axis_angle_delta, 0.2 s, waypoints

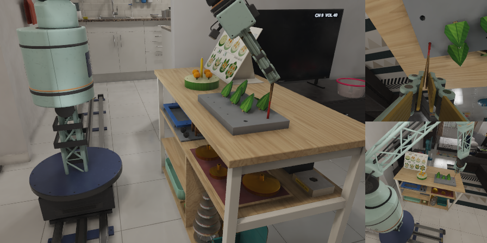R 702 -709 916, 56 -22 -80, 37 93 0, 9. Camera 218 -1436 1119, 25 88 -40, 96 -27 0

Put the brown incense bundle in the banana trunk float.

position: -0.2 3.4 6.7; rotation: 0.48 0.49 0.73 0.7; gripper: 0.0
